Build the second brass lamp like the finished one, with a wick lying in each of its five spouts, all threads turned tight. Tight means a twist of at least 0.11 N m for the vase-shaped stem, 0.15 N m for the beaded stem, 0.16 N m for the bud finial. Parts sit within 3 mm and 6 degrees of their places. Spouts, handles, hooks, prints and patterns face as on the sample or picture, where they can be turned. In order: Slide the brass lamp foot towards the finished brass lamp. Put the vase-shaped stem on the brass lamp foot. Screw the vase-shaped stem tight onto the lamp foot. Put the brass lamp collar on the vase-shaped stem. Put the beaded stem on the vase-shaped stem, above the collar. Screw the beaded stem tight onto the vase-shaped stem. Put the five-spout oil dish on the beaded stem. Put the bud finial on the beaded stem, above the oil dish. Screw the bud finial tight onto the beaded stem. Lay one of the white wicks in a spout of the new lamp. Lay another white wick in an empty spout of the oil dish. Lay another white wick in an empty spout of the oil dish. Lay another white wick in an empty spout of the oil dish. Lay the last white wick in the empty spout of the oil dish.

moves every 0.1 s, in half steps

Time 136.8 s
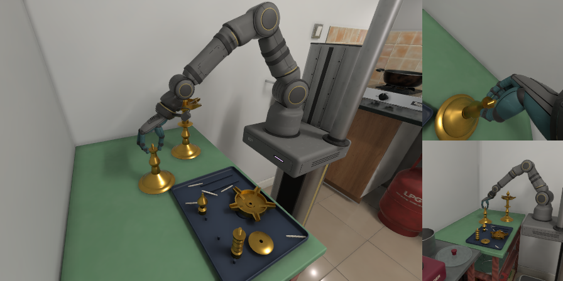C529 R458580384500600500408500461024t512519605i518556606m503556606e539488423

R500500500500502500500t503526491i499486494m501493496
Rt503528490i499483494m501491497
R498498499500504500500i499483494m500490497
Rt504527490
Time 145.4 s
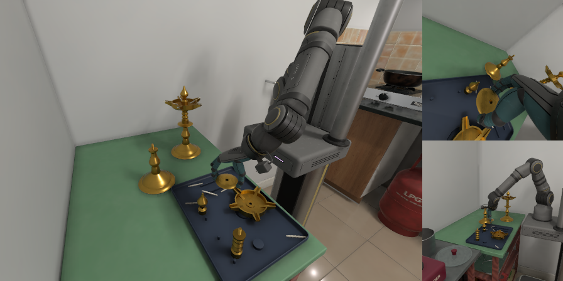C529 R516584352501600501413500550055t512509604i518576605m504577605e573488392

R407448576
R402450572
R399454569503498499500
R396456566
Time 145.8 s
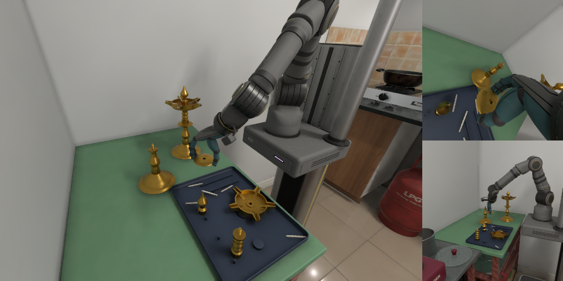C529 R498575366502600503413501549055t512509604i518576605m504577605e568484399

R392458562503498499500
R390462560
R385466554
R384472552501498498500
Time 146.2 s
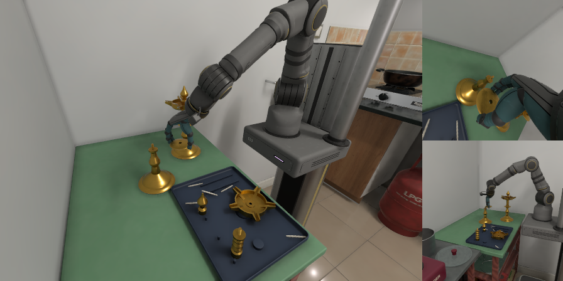C529 R480569376503600504413501549055t512509604i518576605m504577605e562484401

R381482545
R387492539
R406512528502500501500
R433524519
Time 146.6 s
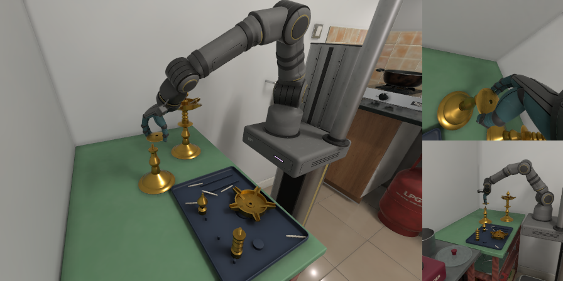C529 R461568382504600505412501548055t512509604i518576605m504577605e551489399

R463524510
hold
hold
hold
hold
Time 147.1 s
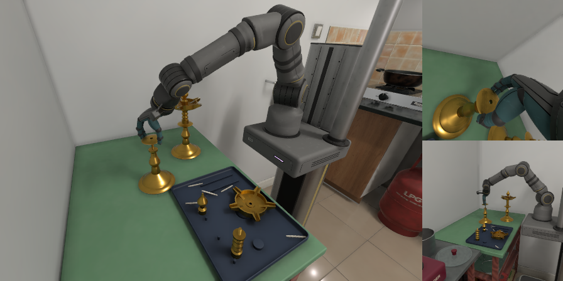C529 R458571383503600505412500548055t512509604i518576605m504577605e548492397

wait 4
R501508503498500499500
R501514506497500498500
R501518506
R500516504
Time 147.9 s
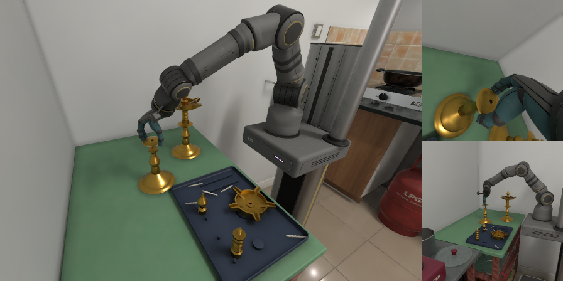C529 R459573383504600504412502548055t512509604i518576605m504577605e547492397

R499512502
R500510500
R500506500
hold
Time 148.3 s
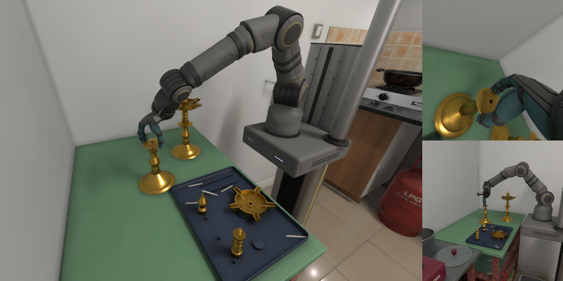C529 R459574383504600504412502548055t512509604i518577605m504577605e547493397

hold
R500508500499500502500
R500516500
R500522500
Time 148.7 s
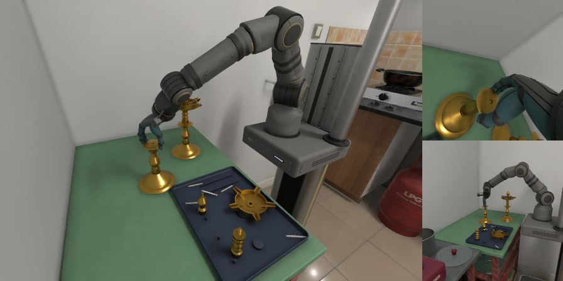C529 R458576383503600503412501548055t512509604i518577605m504577605e547493396

R500520500497500501500
hold
hold
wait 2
Rt500505500i500496500m500498500
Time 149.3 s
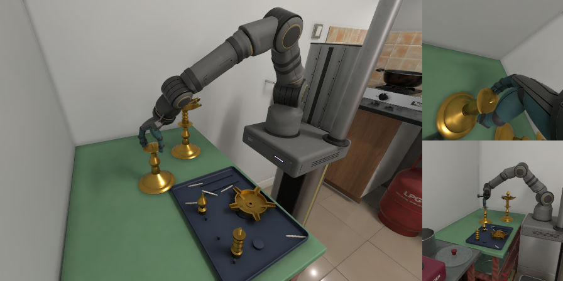C529 R458578383503600502412502548055t512509604i518577605m504577605e546494396

Rt500499500i500499500m500499500
R500498500498500499500i500501500m500501500
Rt500498500i500502500m500502500
R500494500499500497500t500498500i500502500m500502500
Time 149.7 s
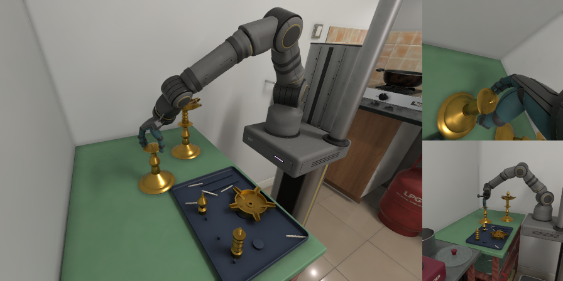C529 R459578383504600502412502548059t512508604i518579605m503579605e546494396

R502488501499500497500t500497500i500503500m500503500
R499468502t501489500i500507500m500508500
R503446499t501488500i500507500m500508500
R514430485500502500500i500503500m500504500
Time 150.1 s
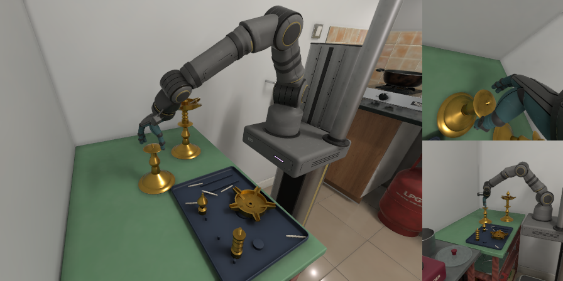C529 R459575383505600501412503548071t512501605i518585605m503585605e547492398

R535428468499504502500i500498500m500499500
R559446441499508502500m500497500
R580472423499510502500i500499500
R591496409500512500500
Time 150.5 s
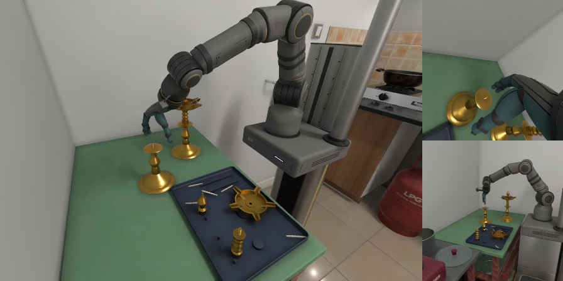C529 R465565377504600501414503551078t512494604i518584605m503585605e554488398

R595510407500514500500
R595518407500514500500
R595524407499514502500
R595528407499514502500
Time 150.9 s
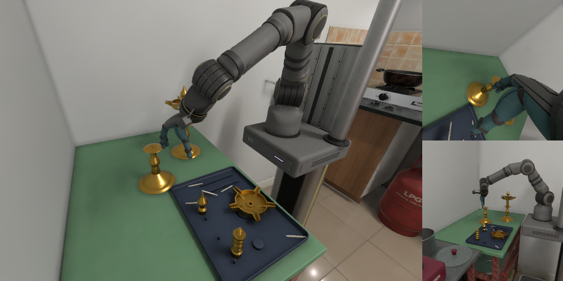C529 R483566359503600500419502558078t513494604i518584605m503585605e560490393

R594532408501514503500
R593536410502514501500
R591540409500514500500
R591542409499514502500
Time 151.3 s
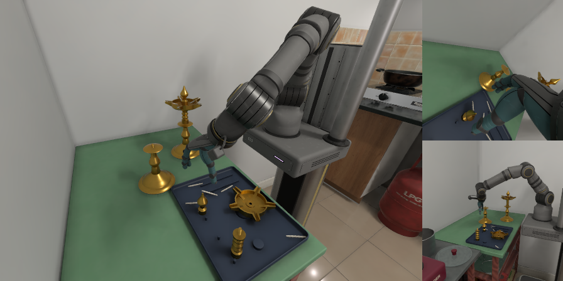C529 R500572343501600501424501565078t513494604i518584605m503585605e565495385

R590546411499514502500
R588550414499512502500
R582554420500510500500
R568554434498508499500
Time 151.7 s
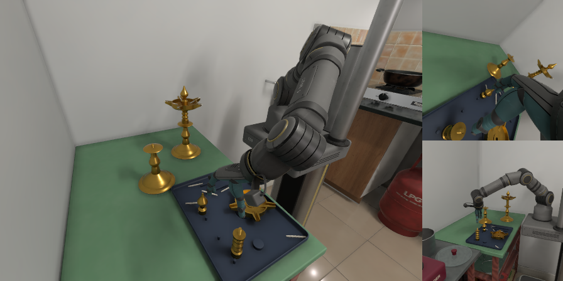C529 R515581327500600500429500570078t513494604i518584605m503585605e569505376

R549548453500506500500
R528532475
R512516489500502500500
hold
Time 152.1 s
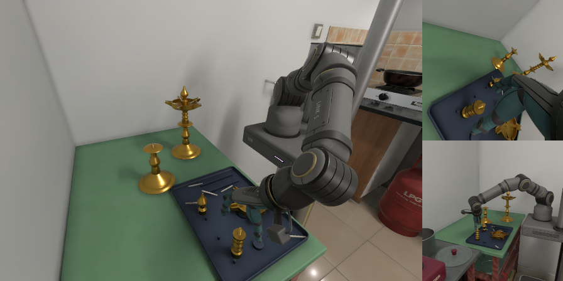C529 R521587321500600501431500572078t513494604i518584605m503585605e570512372

hold
hold
hold
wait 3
R497514501t500506500i500494500m500495500
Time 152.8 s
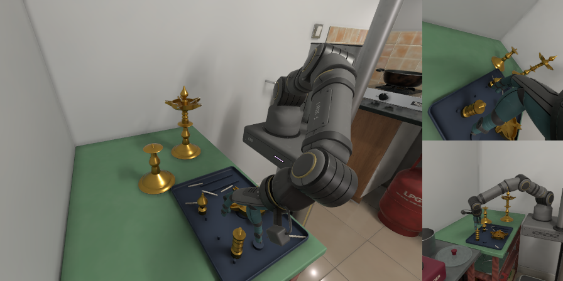C529 R522587321500600500431500572077t513494604i518584605m503585605e570513372

R497528501497500501500
R496538500t500505500i500495500m500495500
R497536501t500505500i500495500m500495500
R497534501t500505500i500495500m500495500
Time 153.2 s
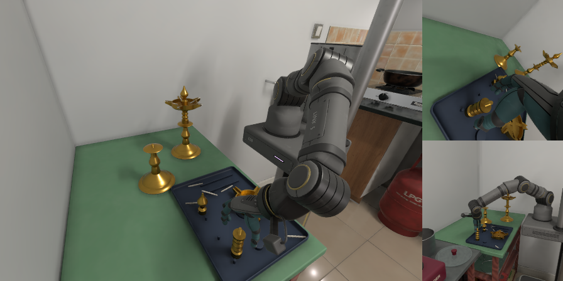C529 R521594321500600499431500573063t513502604i518576605m503578605e570515370

R499528502t500505500i500495500m500495500
R499520502t500505500i500495500m500495500
Rt500505500i500495500m500495500
Rt500505500i500495500m500495500
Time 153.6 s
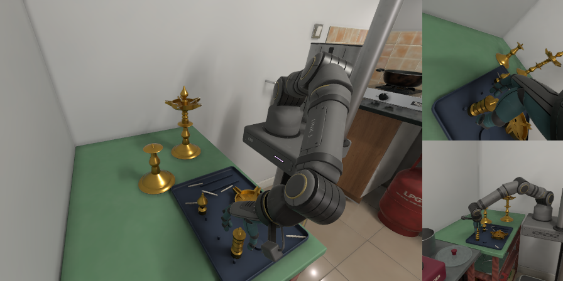C529 R521597321500600499431500573052t513507604i518571605m504573605e569517370

Rt500504500i500495500m500495500
Rt500504500i500495500m500495500
Rt500504500i500495500m500495500
Rt500504500i500495500m500495500
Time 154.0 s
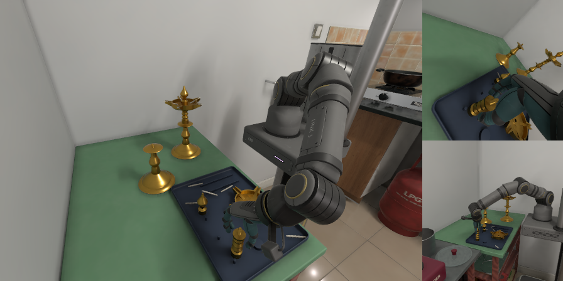C529 R521597321500600499431501573040t513512604i518564605m504566605e569517370

Rt500504500i500495500m500495500
Rt500504500i500495500m500495500
Rt500504500i500495500m500495500
Rt500504500i500495500m500495500
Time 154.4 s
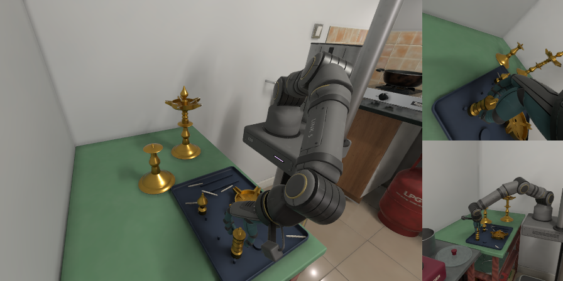C529 R521597321500600499431501572030t513517604i518558605m504560605e569517370

Rt500504500i500495500m500495500
Rt500504500i500495500m500495500
Rt500505500i500495500m500495500
Rt500502500i500499500m500495500
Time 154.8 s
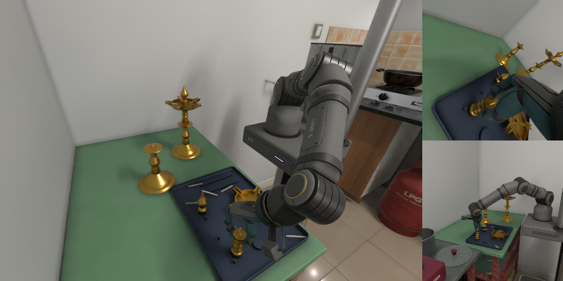C529 R521597321500600499431501572021t513520605i518554606m504554605e569517370

Rt500499500m500495500
Rt500505499i500496499m500499499
Rt501513497i500491498m500498499
Rt501516496i499491497m500498498
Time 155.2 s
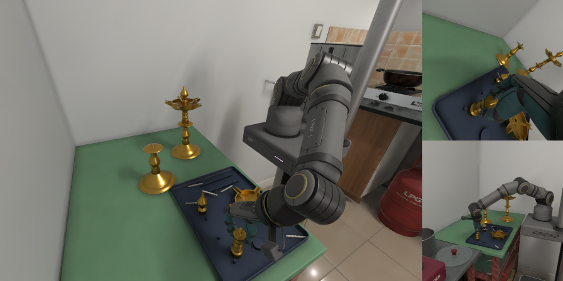C529 R521597321500600499431501572020t513520605i518552605m504553605e569517370

Rm500497498
R499492502i499491497m500495498
R499486502t501513497
R499480502
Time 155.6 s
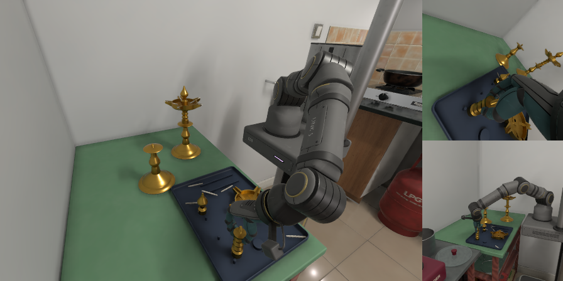C529 R521596321500600499431501572017t513522604i518552605m503552605e569516370

R499476502t501514496i500490497
R499468502
R499460502t501515496
R499466502t502517495i499489496m500494498
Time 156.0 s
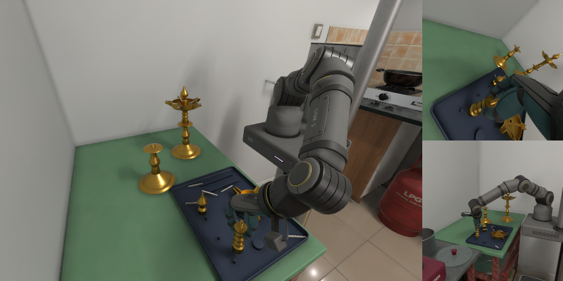C529 R521591321500600499431501572017t512523604i518552605m503553605e570514371

Ri499488496
hold
Rm501494498
hold
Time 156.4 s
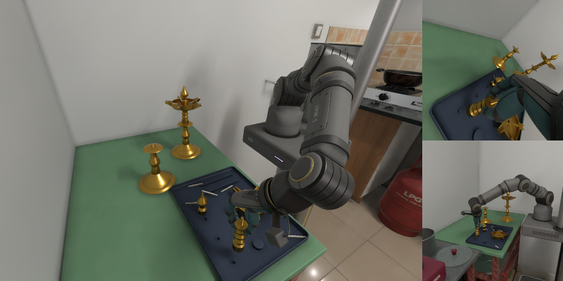C529 R521589321500600499431501572016t513523604i518551605m503552605e570513371

R495496504
R480486520
R458474540
R436458563502500501500
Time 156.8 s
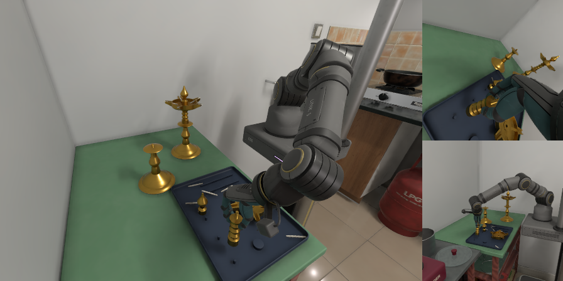C529 R519588323500600499431500572016t513523604i519551605m504552605e569511373

R422448578
R412444589503500499500
R408442593
R408444593503500499500
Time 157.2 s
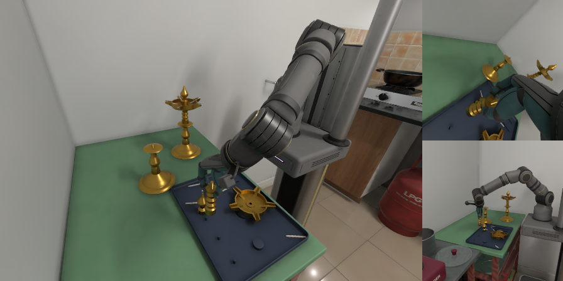C529 R503578339500600500431500572016t513523604i519551605m504552605e566501379

R407442590
R409444591504500500500
R406444592
R406446595
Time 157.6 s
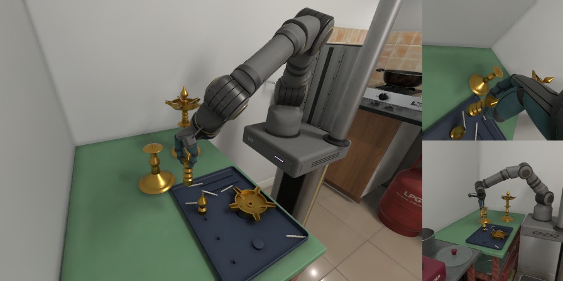C529 R487568354500600502431499572016t513523604i519551605m504552605e561495386

R406446595502500501500
R406448595
R406450595503500502500
R406454592
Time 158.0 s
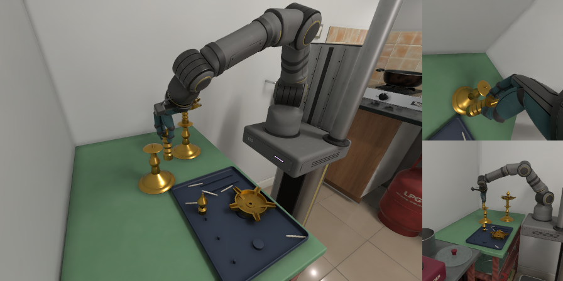C529 R471560370500600503431498572016t513523604i519551605m504552605e556492392

R409460591
R422476578
R439492563
R463502536
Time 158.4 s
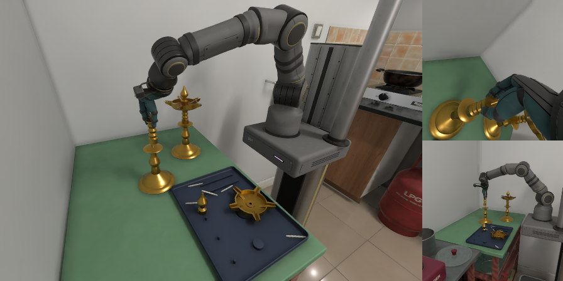C529 R458556383500600504431497572016t513523604i519551605m504552605e549492396

R482502517
hold
hold
hold
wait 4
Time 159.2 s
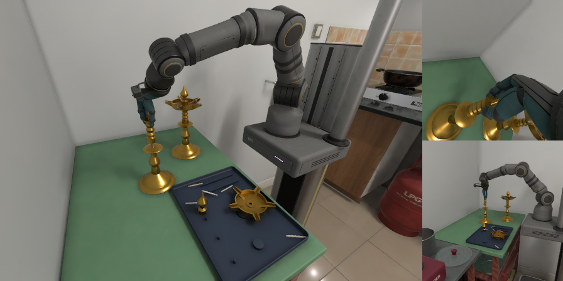C529 R457557384499600504431497572016t513523604i519551605m504552605e548493396

R499504502506502499500
R499508502508502498500t503517495m500494497
R499508502
R499504502504500498500
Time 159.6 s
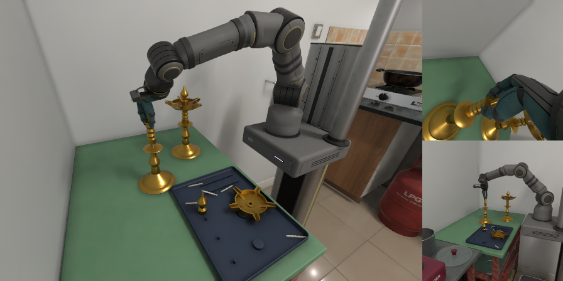C529 R457558384500600507432495573016t513523604i518551605m503552605e547494395

R499500502
hold
hold
R502504501
R501510503497500501500
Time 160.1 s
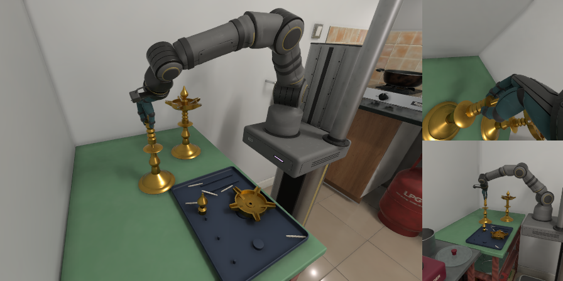C529 R457558384501600508432495573016t514523604i518551605m503552605e547495394

R501516503
R501518503
R502516501
hold
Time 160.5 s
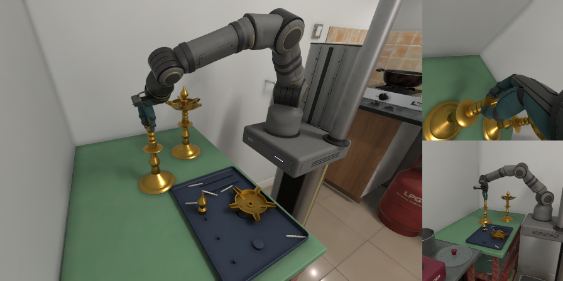C529 R457561384500600507432495573016t514523604i518551605m503552605e547495394

hold
hold
R499500502499506502500t501515496
R501500503497514501500t501514496i498489496m500495498
R501500503497524501500t500513497i498490497
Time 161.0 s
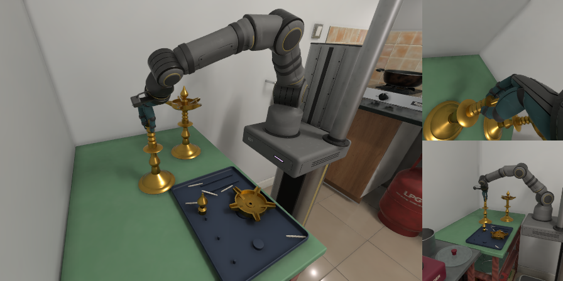C529 R457561384500600506433495574016t514523604i519551605m503552605e547495394

R501500503497530501500t500512497
R501500503497536501500i499490497m501496499
R501500503497538501500
R501500503497542501500t500512497
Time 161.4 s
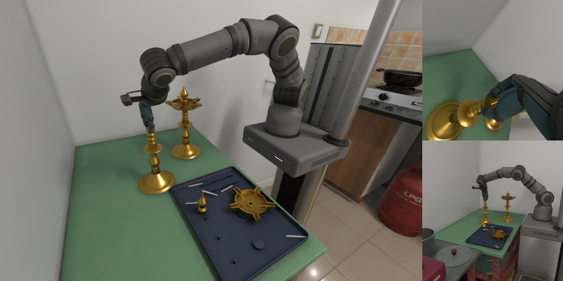C529 R457561384501600504449497586016t514523604i517552605m503552605e543499392

R501500503497542501500i500490497
R502500501497544501500
R502500501497544501500
R502500501497544501500
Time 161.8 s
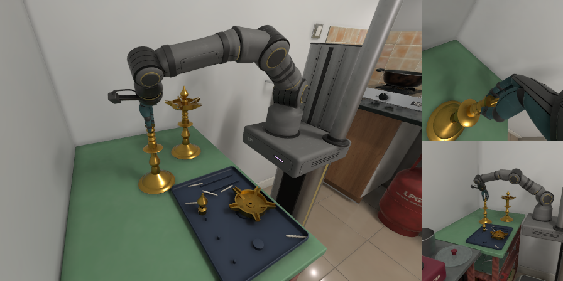C529 R457561385501600503473497596017t514522604i518551606m504552605e538506391

R502500501497542501500
R502500501497538501500
R502500501497534501500
R502500501496530502500
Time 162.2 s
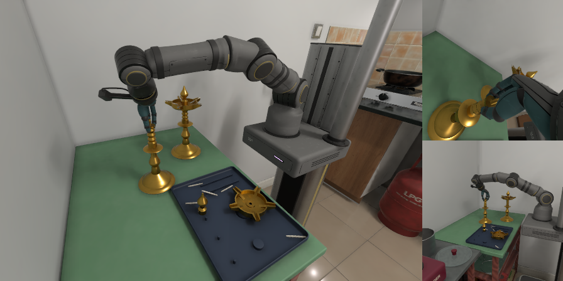C529 R457561385501600502496499600017t514522604i518551606m504552605e532513391

R502498501496524502500
R502498501497516501500
hold
Rt499512497i499491497m500496498
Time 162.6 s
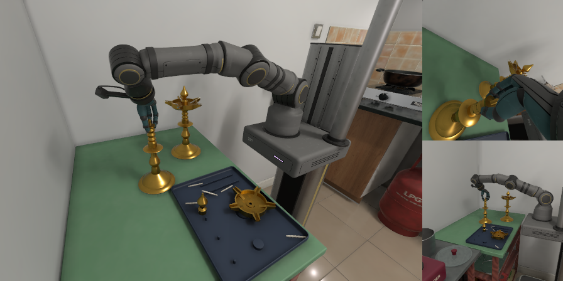C529 R457561385501600500507500600017t514522604i518551606m504552605e529516392

hold
hold
R501500498499498502500t500506499i500496499m500498500
R501500498499492502500t501500500i501500500m500500501
R501498498499468502500t500499500i500501500m500501500
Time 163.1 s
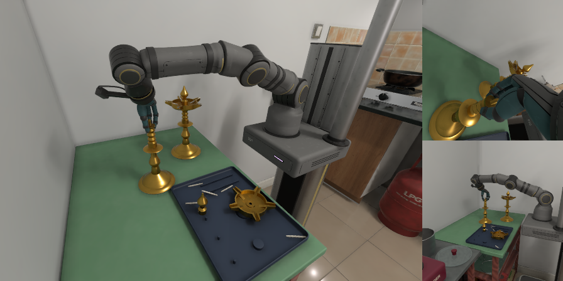C529 R457561385500600500506500600019t514521605i519552606m504552606e529516392

R501498498500440500500t500498500i500501500m500502500
R501498498500408500500t499498500i499502500m500503500
R501498498500388500500t499497500i500502500m500504500
R501496498500376500500t499496500i500508499m500507500
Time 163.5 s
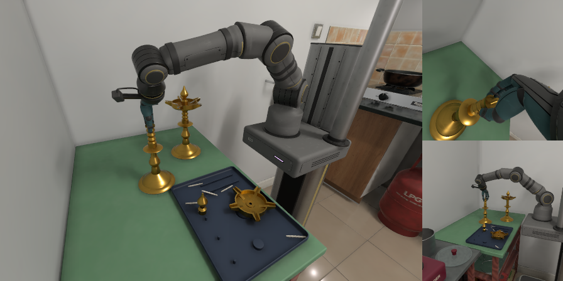C529 R457561384500600500456500590025t514518605i518556606m504556605e541502392

R501496498500374500500t499498500i500509499
R500494500500374500500i500506500
R500496500499374502500i500501500
R499494502499376502500t500501500
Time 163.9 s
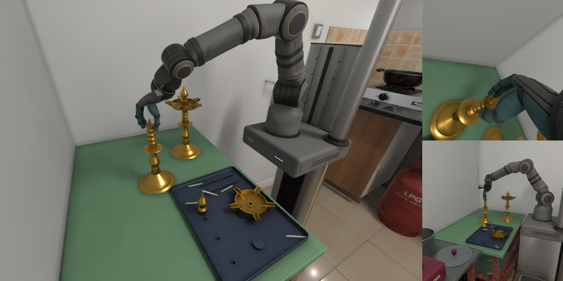C529 R458561384501600500407501536032t513517605i518562605m504561605e551488402

R499494502497380501500
R497494501498384499500
R496494502500388500500
R496494502499388502500
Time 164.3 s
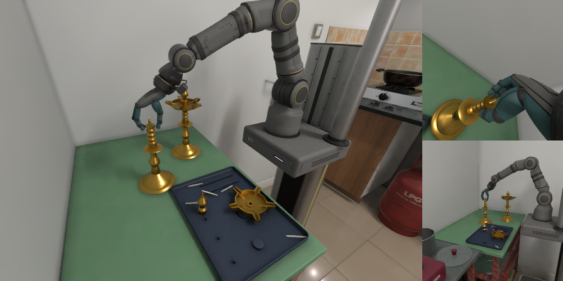C529 R458560384501600501405501469031t513518605i518562605m504561605e550482417

R499494502497388501500
R499496502497382501500
R499496502496378500500
R497496501496374500500
